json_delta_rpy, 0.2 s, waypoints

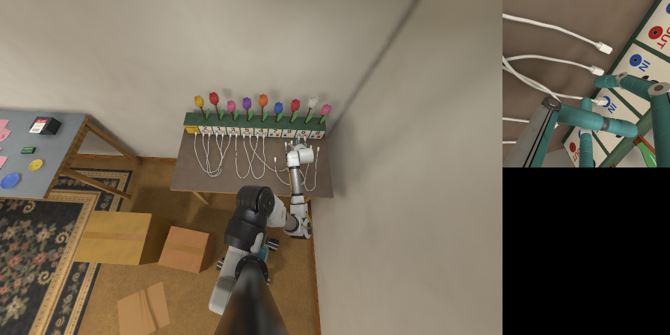R -101 -750 917, 16 -61 -78, 20 -75 63, 47, tips 0 54 154, 16 9 200, -15 9 199. Base. Head -72 66. Camera -13 -67 1991, 13 -38 -91, -95 -31 0

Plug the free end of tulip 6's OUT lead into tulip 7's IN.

{"arm": {"position": {"x": 44.9, "y": 56.4, "z": 0.0}, "rotation": {"roll": 0.6, "pitch": 0.4, "yaw": 0.6}, "thumb": {"thumb_x": 0.0, "thumb_y": -0.8, "thumb_z": -0.5}, "index": {"index_x": 0.6, "index_y": 0.5, "index_z": -0.4}, "middle": {"middle_x": -0.6, "middle_y": 0.4, "middle_z": 0.2}}, "base": {"forward": 0.2, "left": -0.4, "turn_left": 0.0}, "head": {"pan": -0.4, "tilt": -0.1}}
